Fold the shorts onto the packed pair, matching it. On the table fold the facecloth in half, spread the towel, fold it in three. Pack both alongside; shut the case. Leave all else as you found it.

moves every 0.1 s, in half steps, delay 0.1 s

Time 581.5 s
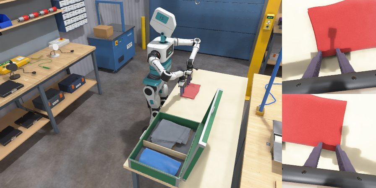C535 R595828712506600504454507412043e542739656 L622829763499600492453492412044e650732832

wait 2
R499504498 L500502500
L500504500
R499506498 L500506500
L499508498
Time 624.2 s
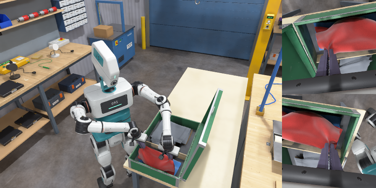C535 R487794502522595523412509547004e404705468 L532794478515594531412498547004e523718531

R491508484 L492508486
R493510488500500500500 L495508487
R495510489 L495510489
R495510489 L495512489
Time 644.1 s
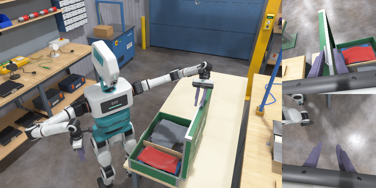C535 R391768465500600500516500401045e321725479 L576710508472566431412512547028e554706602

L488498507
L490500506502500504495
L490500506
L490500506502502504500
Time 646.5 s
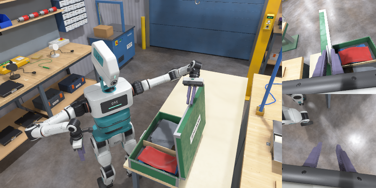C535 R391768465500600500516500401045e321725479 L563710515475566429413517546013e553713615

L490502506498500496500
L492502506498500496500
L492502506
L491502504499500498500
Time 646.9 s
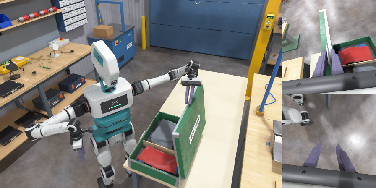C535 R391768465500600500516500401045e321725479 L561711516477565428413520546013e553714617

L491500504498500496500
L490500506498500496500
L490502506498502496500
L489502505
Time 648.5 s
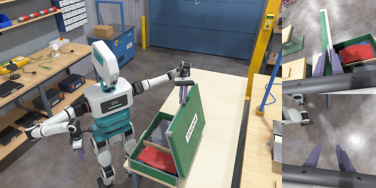C535 R391768465500600500516500401045e321725479 L553712520483564425416530545013e551719625

L491502504499500498500
L491504504498502496500
L492504506
L492504506499500498500
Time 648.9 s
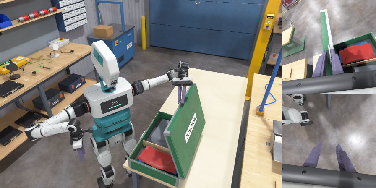C535 R391768465500600500516500401045e321725479 L551713521484563424417532545013e550721627

L492502506498500496500
L492502506498500496500
L491504504
L491504504499500498500
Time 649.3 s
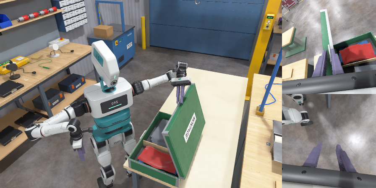C535 R391768465500600500516500401045e321725479 L549714522485563423417535544013e549722628

L491502504498500496500
L492502506498500496500
L492502506
L494502502499500498500
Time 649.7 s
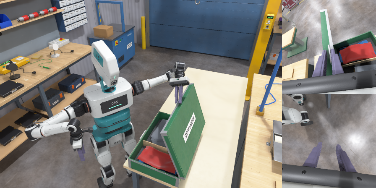C535 R391768465500600500516500401045e321725479 L547714523487562423418537544013e549724630

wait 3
L502500499
B499500500
L503500497 B498500500
L504500494 B497500500
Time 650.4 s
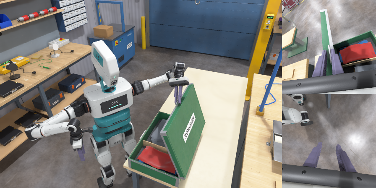C535 R391768465500600500516500401045e321725479 L547715524487562423418537544013e549724630

L504500494 B496500500
L505500491 B495500500
L507500491 B495500500
L506500489 B494500500
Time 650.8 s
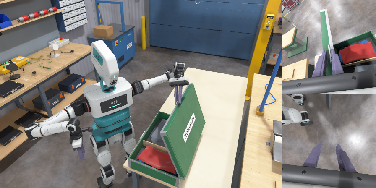C535 R390768467500600500516500401045e320725481 L547715524487562423418537544013e548723631

L508500488 B493500500
L507500486 B492500500
L509500485 B492500500
L510500483 B491500500
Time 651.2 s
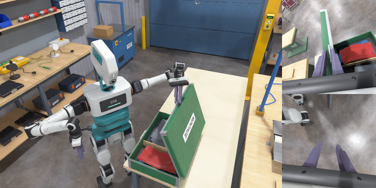C535 R389768469500600500516500401045e319725483 L547715524487562423418537544013e547722632

L510500483 B490500500
L510500483 B489500500
L511500480 B488500500
L513500479 B488500500
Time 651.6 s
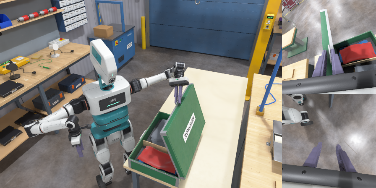C535 R387768473500600500516500401045e317725487 L547715524487562423418537544013e546720633

L513500479 B487500500
L514500477 B487500500
L514500477 B486500500
L515500474e503484486 B486500500
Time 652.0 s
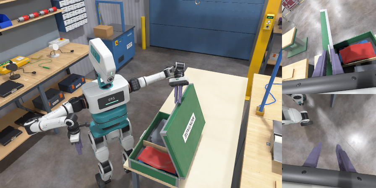C535 R384768478500600500516500401045e314725492 L547715524487562423418537544014e545718635

L515500474 B485500500
L515498474 B485500500
L517498473 B484500500
L516500472 B484500501
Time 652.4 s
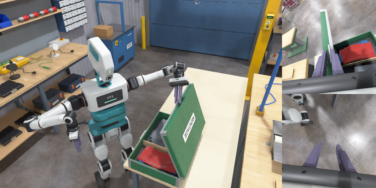C535 R381768484500600500516500401045e311725498 L547715524487562423418537544013e542715636

L516500472 B484500501
L516500472 B483500500
L518500471 B483500500
L516500472 B483500500
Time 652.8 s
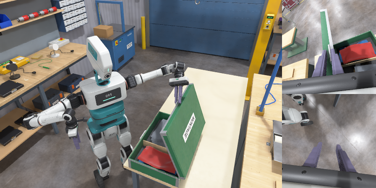C535 R378768490500600500516500401045e308725504 L547715524487562423418537544013e540713638

L516500472 B483500500
L518500471 B483500500
L518500471 B483500500
L518500471 B483500500
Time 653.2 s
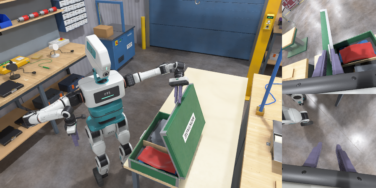C535 R374768496500600500516500401045e304725510 L547715524487562423418537544014e537711638

L518500471 B483500500
L518500471 B483500500
L516500472 B483500500
L516500472 B483500500
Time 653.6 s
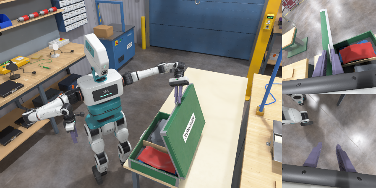C535 R370768503500600500516500401045e300725517 L547715524487562423418537544013e533709638

L516498472 B483500500
L516500472e497484471 B483500500
L516500472 B484500500
L515500474 B485500500
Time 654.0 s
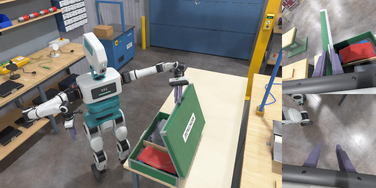C535 R367768509500600500516500401045e297725523 L546715524487562423418537544013e529706638

L515500474 B485500500
L515500474 B485500500
L514500477 B486500500
L514500477 B487500500
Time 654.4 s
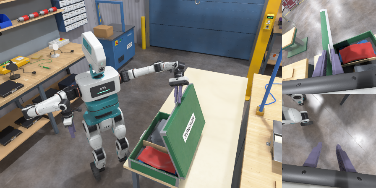C535 R364768515500600500516500401045e293725529 L546715524487562423418537544013e525705637

L514500477 B487500501
L512500478 B487500501
L513500479 B488500500
L512500482 B489500500
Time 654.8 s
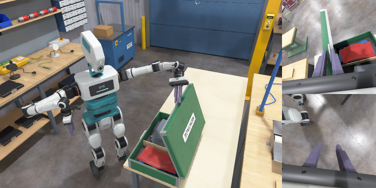C535 R361768520500600500516500401045e291725534 L546715525487562423418537544013e521704636

L512500482 B490500500
L510500483 B490500500
L511500485 B491500500
L509500485 B492500500
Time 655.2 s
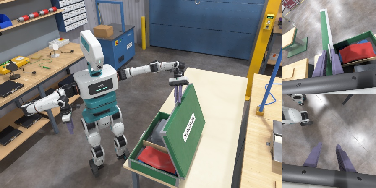C535 R358768524500600500516500401045e288725538 L546714525487562423418537544013e517703634

L507500486 B493500500
L508500488 B493500500
L506500489 B494500500
L505500491 B495500500
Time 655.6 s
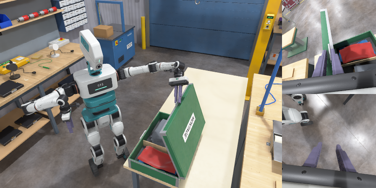C535 R357768527500600500516500401045e287725541 L546715525487562423418537544013e514702632

L504500494 B496500500
L504500494 B497500500
B498500500
L501500497
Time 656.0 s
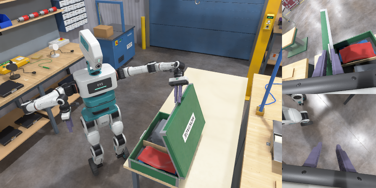C535 R356768529500600500516500401045e286725543 L546714525487562423418537544014e512702631

hold
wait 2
L500500500e503510497
Le503520492
Le504522488
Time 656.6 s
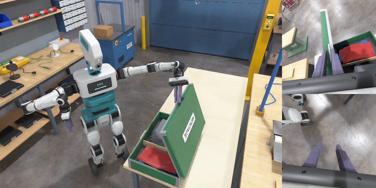C535 R356768529500600500516500401045e286725543 L546714525487562423418537544013e512703630

hold
Le501516487
Le500522485
Le499520487
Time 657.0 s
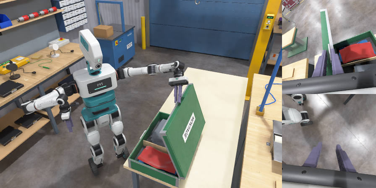C535 R356768529500600500516500401045e286725543 L546714525487562423418537544013e512707628

Le498516484
Le497514482
Le496516484
Le495512483
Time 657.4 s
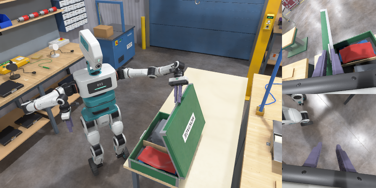C535 R356768529500600500516500401045e286725543 L546714525487562423418537544014e511711625

Le494510481
Le493512483
Le492510482
Le492506480
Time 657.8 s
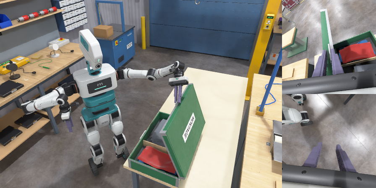C535 R356768529500600500516500401045e286725543 L546714525487562423418537543013e510714621

Le489508479
L497504499499500498500
L489508500498502494500
L481512506497502493500e509556505
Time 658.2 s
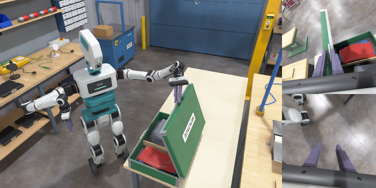C535 R356768529500600500516500401045e286725543 L546715525487562422418538543013e508716618

L476512510495500493500
L475514513494500492500
L472516516496500491500
L468518517496502491500
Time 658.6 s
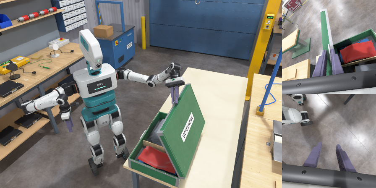C535 R356768529500600500516500401045e286725543 L541717527491560420421544542013e511729620

L465520519494502490500
L462522518494502490500
L463522520495502489500
L465524519495502487500
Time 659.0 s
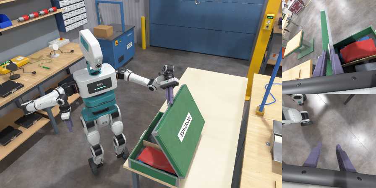C535 R356768529500600500516500401045e286725543 L534721531496557418425552540013e512742626

L465524519493500488500e495552526
L464526517494500490500
L466526516494502490500
L466528516495502487500
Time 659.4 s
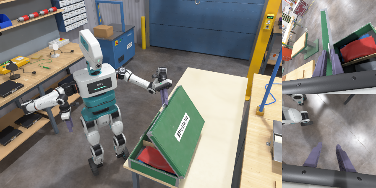C535 R356768529500600500516500401045e286725543 L526727535501553415430561537014e511754632

L468528517495502487500
L467530516494502490500
L469530515494500490500
L471532514495500487500
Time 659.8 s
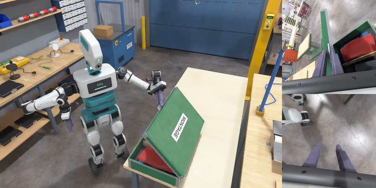C535 R356768529500600500516500401045e286725543 L519733539505548413436569534014e510763640

L471532514495500487500
L471534514493502488500e480540534
L473534513493502488500e475542534
L473534513495500489500
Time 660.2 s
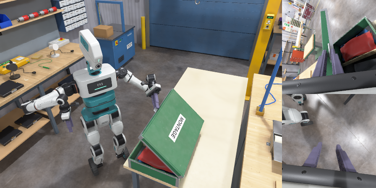C535 R356768529500600500516500401045e286725543 L512740543510543410443576531014e506772648

L475534513494500490500
L475536513493502488500
L475538513495500487500
L477536512495500487500
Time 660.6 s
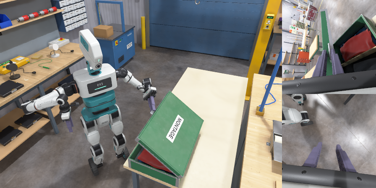C535 R356768529500600500516500401045e286725543 L506748546513538408450582527014e501780657

L477538512493500488500
L479538511493502488500e453538539
L479538511493502488500e445540534
L480538510495500487500e446532537
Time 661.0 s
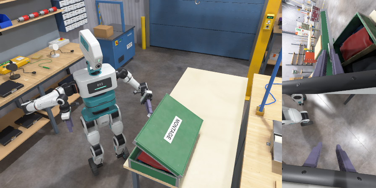C535 R356768529500600500516500401045e286725543 L501757548516532407458588523014e492787666

L480540510495500487500e450524542
L482540509493500488500e454518545
L482542509494500490500e454516545
L484542509495500489500
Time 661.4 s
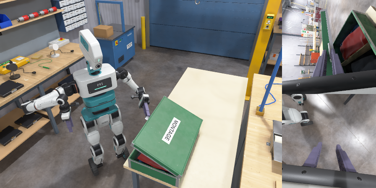C535 R356768529500600500516500401045e286725543 L497766551519525405467593518014e481793675

L484542509495500487500
L486542508493500488500e438514534
L488538507494500490500e432516524
L490534506496500491500e440512518
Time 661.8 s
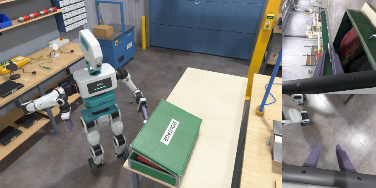C535 R356768529500600500516500401045e286725543 L494775552521519404475596513014e469796684

L492530506496500491500e450508514
L492528506494500492500e460504512
L493526505497500493500e470502512
L495522504497500493500e479500511
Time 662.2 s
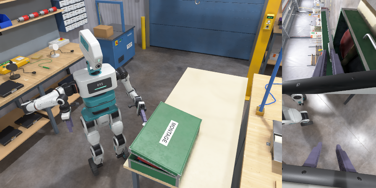C535 R356768529500600500516500401045e286725543 L492783554522514403482598510014e457798687

L495518504498500494500e482498509
L495518504498500494500e484498509
L496516502e488498507
L496512502498500496500e491500504
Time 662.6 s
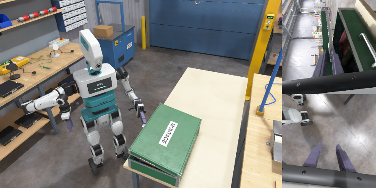C535 R356768529500600500516500401045e286725543 L491788554523511403486599508014e453798689

Le494500502
hold
hold
hold
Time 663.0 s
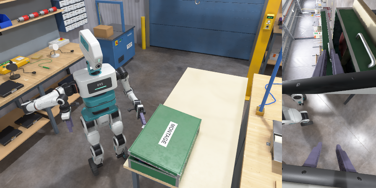C535 R356768529500600500516500401045e286725543 L490790554523510403488599507014e452798690

L498498501
L498502501497500499500e496500502
L496506502497500497500e494500502
L496508502e493500505
L497508503498502496500e495498504
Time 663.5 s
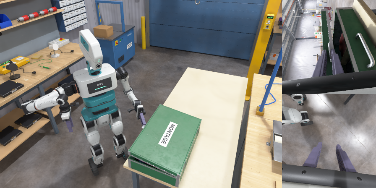C535 R356768529500600500516500401045e286725543 L490791555523508403489599506014e451798690

L497508503
L499508503497500497500
L498510501
L498510501498500496500
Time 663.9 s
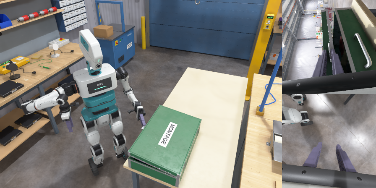C535 R356768529500600500516500401045e286725543 L490793555523506403491600504014e451797691

L499506503498500496500e494500502
L499506503e494500500
L498508501497500499500e499498503
L498508501497500497500
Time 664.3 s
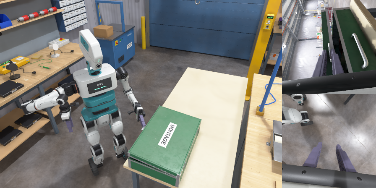C535 R356768529500600500516500401045e286725543 L489795555523505403493600504014e450797692

L498506501498500496500
L498506501
L498506501499500498500
L498508501497500497500
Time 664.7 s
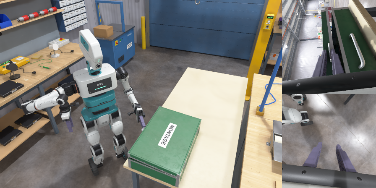C535 R356768529500600500516500401045e286725543 L489797555523504403495600503014e451797692

L498506501
L498506501498500496500
L498508501
L498508501497500497500
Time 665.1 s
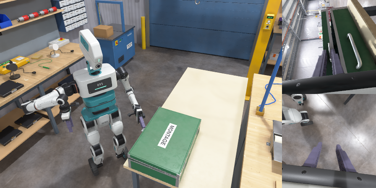C535 R356768529500600500516500401045e286725543 L489799555523502403497600502014e453796693

L498508501
L498508501497500499500
L498506501497500497500
L498506501
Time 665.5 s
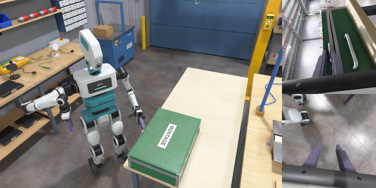C535 R356768529500600500516500401045e286725543 L489802555523500403499600500014e454796694

L500506500
L500506500
L500508500
L498512501
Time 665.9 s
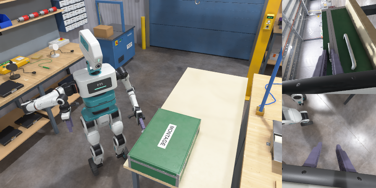C535 R356768529500600500516500401045e286725543 L489803555523499403500600499013e456795694

L498512501
L501510502
L500508500
L500510500
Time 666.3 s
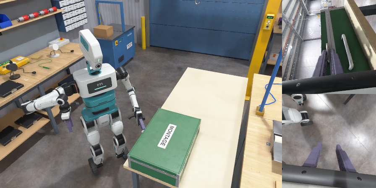C535 R356768529500600500516500401045e286725543 L489804555523499403500600499014e457795694

hold
hold
L500506500504500500514
L499502503507500501500
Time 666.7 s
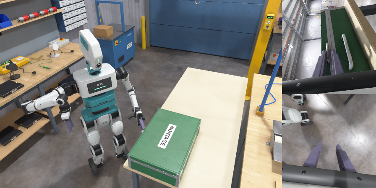C535 R356768529500600500516500401045e286725543 L489804555523498403500600498014e457795694

L495500513
L492496523500500500506
L490496528
L492498527
